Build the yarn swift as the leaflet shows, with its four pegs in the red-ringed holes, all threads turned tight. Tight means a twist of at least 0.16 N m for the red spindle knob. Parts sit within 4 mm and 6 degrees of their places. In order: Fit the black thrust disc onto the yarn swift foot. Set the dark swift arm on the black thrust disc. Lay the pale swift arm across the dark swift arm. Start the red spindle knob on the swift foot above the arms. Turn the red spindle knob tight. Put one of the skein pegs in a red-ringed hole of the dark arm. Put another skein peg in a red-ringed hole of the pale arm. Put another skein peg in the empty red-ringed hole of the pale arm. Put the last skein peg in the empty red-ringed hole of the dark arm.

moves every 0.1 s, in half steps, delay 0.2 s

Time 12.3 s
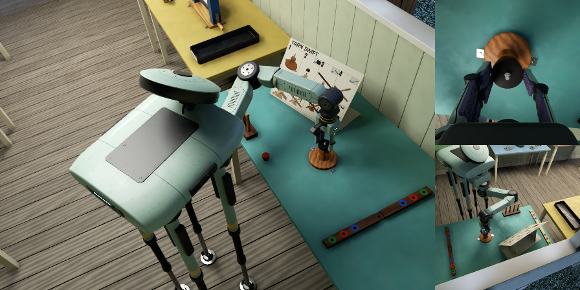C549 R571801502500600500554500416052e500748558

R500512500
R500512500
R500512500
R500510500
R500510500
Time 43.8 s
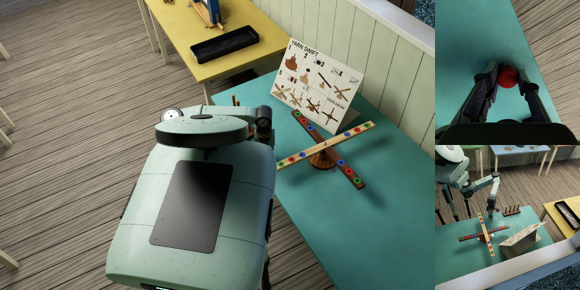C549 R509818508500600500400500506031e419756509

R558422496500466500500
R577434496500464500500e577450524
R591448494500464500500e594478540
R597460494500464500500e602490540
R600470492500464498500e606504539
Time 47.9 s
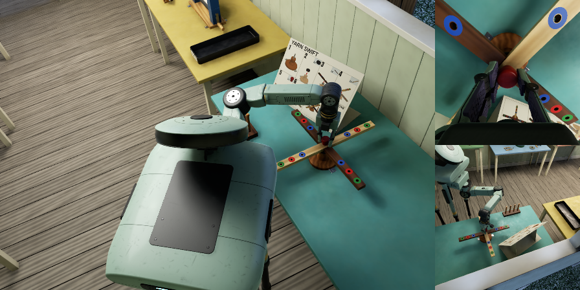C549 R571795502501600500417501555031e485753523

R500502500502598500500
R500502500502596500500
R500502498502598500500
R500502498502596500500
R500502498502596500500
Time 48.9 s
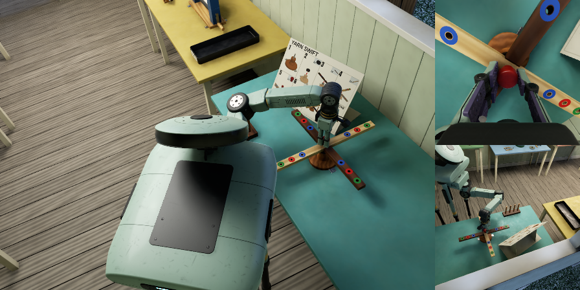C549 R571795502500600500568500573031e488762525

R500502498500598500500
R500502498500598498500
R500502498500598500500
R500502498500598500500
R498502498500596500500
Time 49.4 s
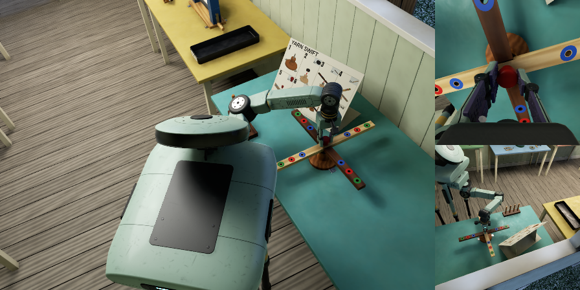C549 R571796502500600500600500495031e490765525

R498502498500594500500
R498502498500598500500
R498502498500596500500
R498502498500598500500
R498502498500598500500
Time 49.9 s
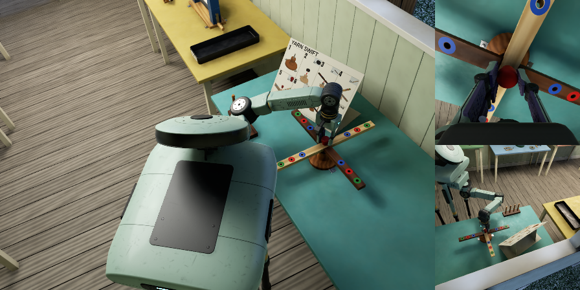C549 R571796502500600500562500421031e491768525

R498502498500592500500
R498504498500564500500
hold
hold
R498502498500502500500
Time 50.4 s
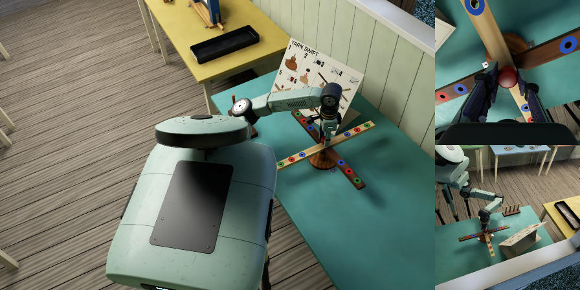C549 R571796502501600500495500400031e491770525

hold
R500500500500500500500
hold
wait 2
R500500500500500500511
hold
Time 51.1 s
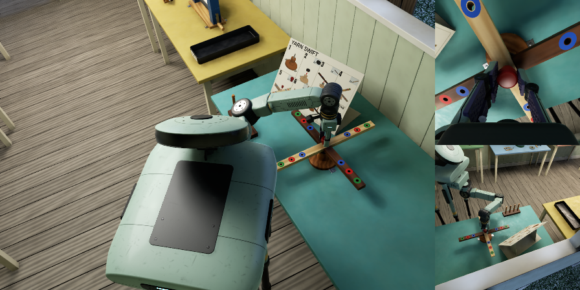C549 R571796502501600500494500400031e491770525

hold
hold
hold
R500500500500472500500e488468500
R498502498500430500500e467408493
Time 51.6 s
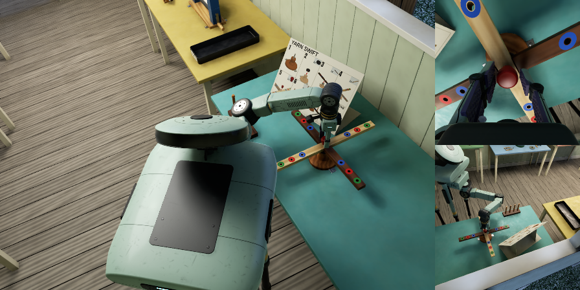C549 R571796502500600500494500400042e491770525

R496502499500398500500e462394488
R498500500498388500500
R500500500498386500500
R500500502498388500500
R500500500500388498500
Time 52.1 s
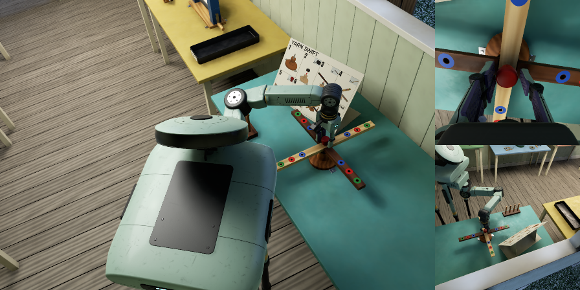C549 R571796502500600500570500429042e485752523

R500500500500388498500e493478494
R500500500500388500500
R500500500498388500500
R500500500500388500500
R500500500500388500500e498494498
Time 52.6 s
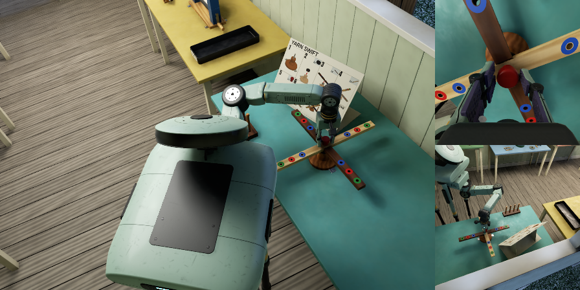C549 R571796502500600500597500523042e483745521

R500498500500388500500e500500500
R500500500498388500500e500504502
R500500502500386500500e498502502
R500500500500388500500e498498500
R500500500500388500500e497490495
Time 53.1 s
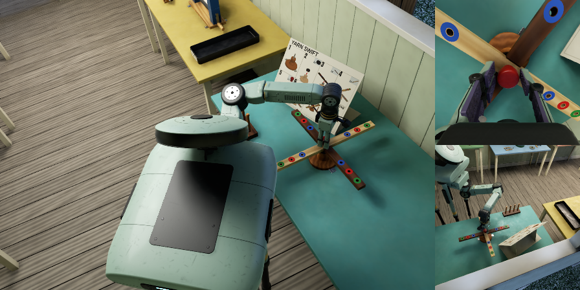C549 R571796502500600500532500595042e483744521

R500500500500390500500e500504502
R500500500500388500500e500504502
R500500500500388500500e500504502
R500500500500388500500e500500500
R500500500500390500500e500494498
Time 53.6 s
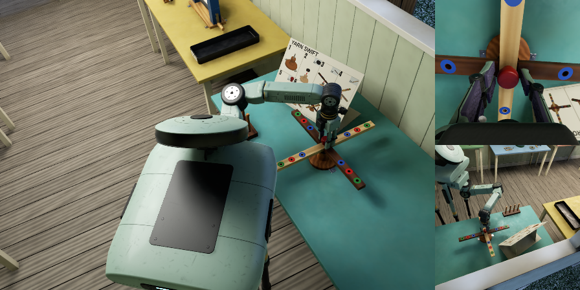C549 R571796502500600500435500576042e483744520

R500500500500388500500e502502500
R500500500500386500500
R500502500500390500500e502506502
R500500500500390500500e500504502
R500500498500388500500
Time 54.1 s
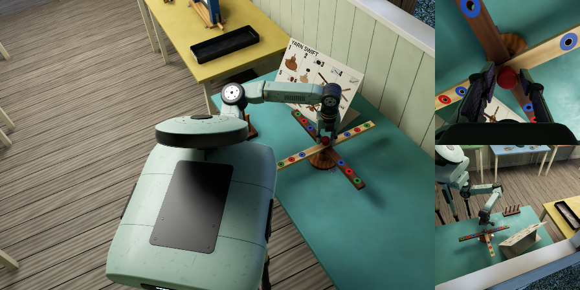C549 R571796502500600500401500486042e483743520

R500498500500390500484e496474489
R500498500500444500500e498500500
R500500502500532500500
R500502500500594500500
R500502498500614500500
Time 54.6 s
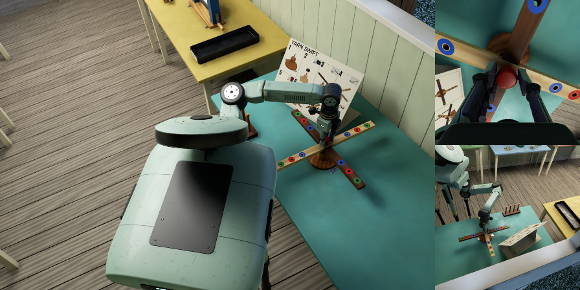C549 R571796502500600500423500436032e483743520

R500502498500616500500
R500502498500616500500e510540512
R500502498500618500500
R500502498500616502500
R500502498500618502500e502502500
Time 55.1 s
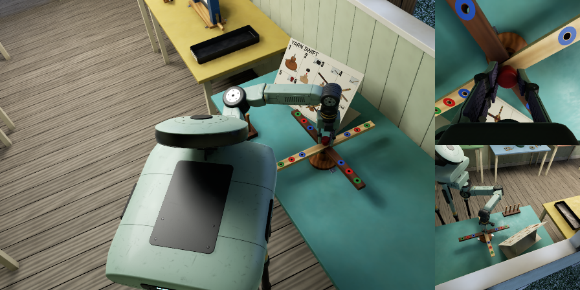C549 R571796502501600500406500533031e485752523

R500502498500616502500
R500502498500618500500e504506501
R500502498500614500500e496496499
R500502498500598500500
R500502498500568500500
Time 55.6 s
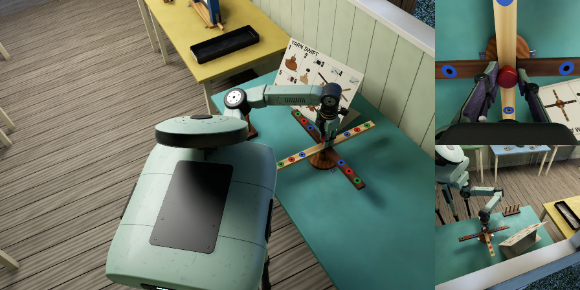C549 R571796502500600500481500598031e485753523

R500502498500546500500
R500502498500538500500
R500502498500538500500
R500502498500540500500e502496498
R500502498500558500500e497482495
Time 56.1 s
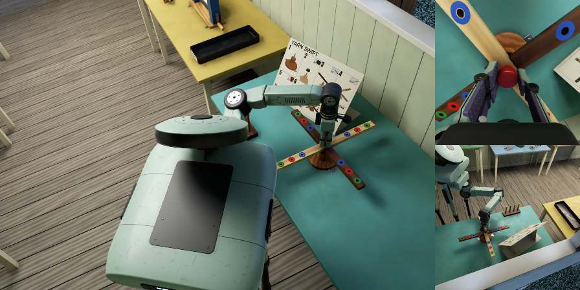C549 R571796502500600500528500596031e485755524

R498502498502586500500
R498502498502606500500e500498500
R498502498500616500500e498496500
R498502498500616500500
R498502498500614500500e502504500
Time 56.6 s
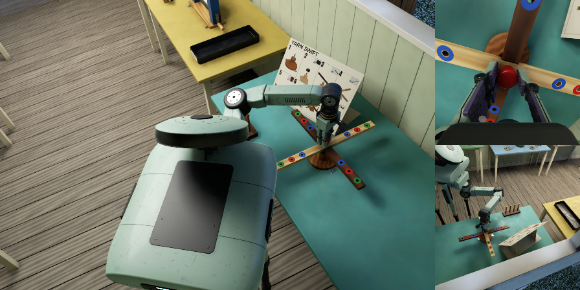C549 R571796502500600500588500548031e485753523

R498502498500616500500e502496498
R498502498500614500500
R498502498500598500500e502504500
R498502498500568500500e496488497
R498502498500544500500
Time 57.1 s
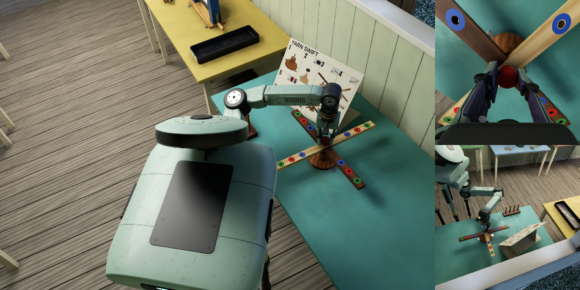C549 R571796502500600500588500452031e485754523

R498502498500538500500e498496500
R498502498500538500500
R498502498500538502500
R498502498500558502500
R498502498500588500500
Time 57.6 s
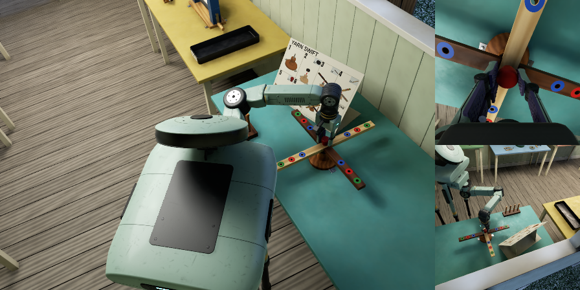C549 R571796502500600500564500423031e485753523

R498502498502608500500
R498502498502614500500
R498502498500586502500
R498502500500542502500
hold
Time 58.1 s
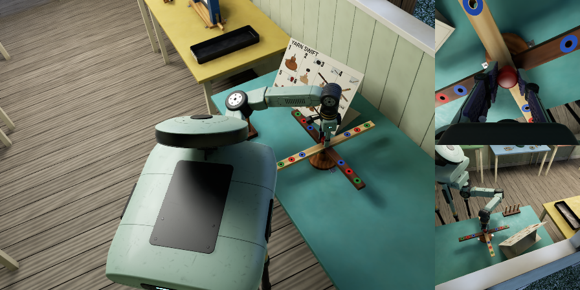C549 R571796502500600500485500401031e487759524

hold
R500500500500500500500
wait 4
R500500500500452500511e489458492
R498502500500406500500
R498502500500386500500
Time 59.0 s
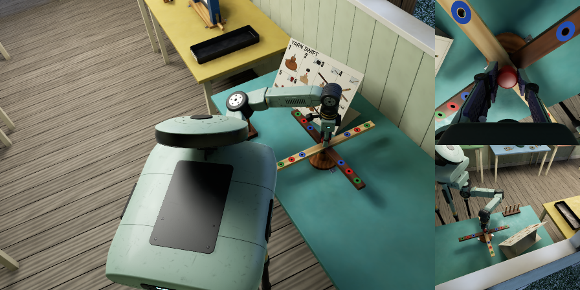C549 R571796502500600500483500402031e486756524

R500502500500384500500
R500500500500386500500
R500498500500384500500e493474492
R500498500500384500500
R500500500500386498500
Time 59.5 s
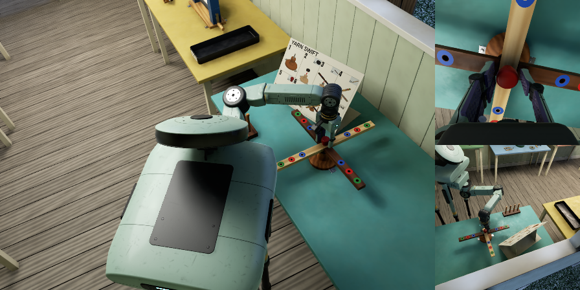C549 R571796502500600500575500434043e484747522

R500500500500386498500e495480493
R500500500500386500500e500500500
R500500500498386500500e502508502
R500500500498384500500e498500500
R500500500500384500500e500504502
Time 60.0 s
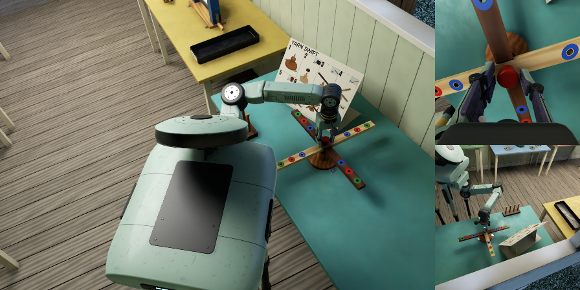C549 R571796502500600500595500531043e483744520

R500500500500386500500
R500502500500386500500e500504502
R500500502500386500500e500502500
R500500500500384500500e502506502
R500498500500386500500e500500500
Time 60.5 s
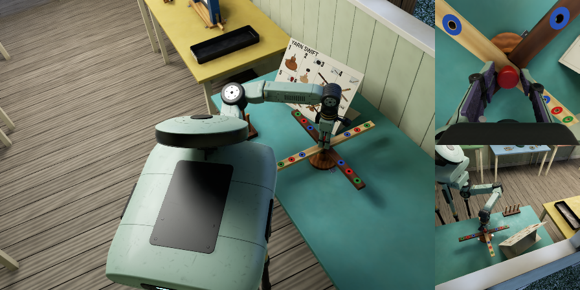C549 R571796502500600500520500598043e483744521

R500500498500388500500e500496498
R500500500500386500500e500500500
R500500500500384500500e498496500
R500500500500382500500e502506502
R500500500500386500500e500500500
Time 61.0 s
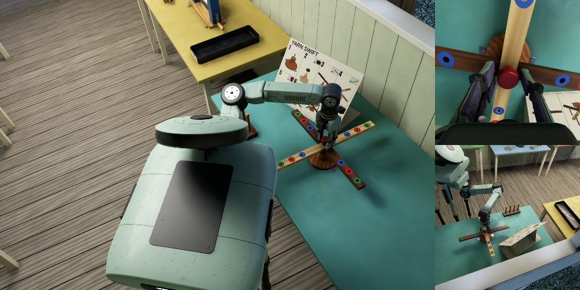C549 R571796502500600500426500567043e483743520

R500500500500386500500e500502500
R500500500500386500500e500500500
R500500500500386500500e500496498
R500500500500384500500e498502502
R500500500500400500484
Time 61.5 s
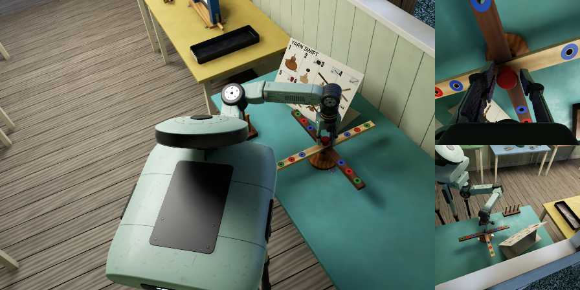C549 R571796502500600500405500469043e483743520

R500502500500476500500
R500500500500560500500e504524509
R500500500500604500500
R500500498500614500500
R500500498500618500500
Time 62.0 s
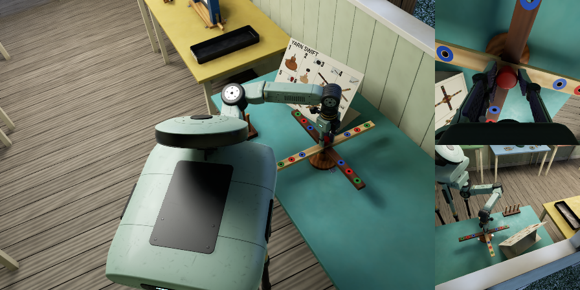C549 R571796502500600500413500450032e484747522

R500500498500614502500
R500500498500614500500
R500500498500614500500e502508502
R500500498500616502500
R500500498500612500500e502504500
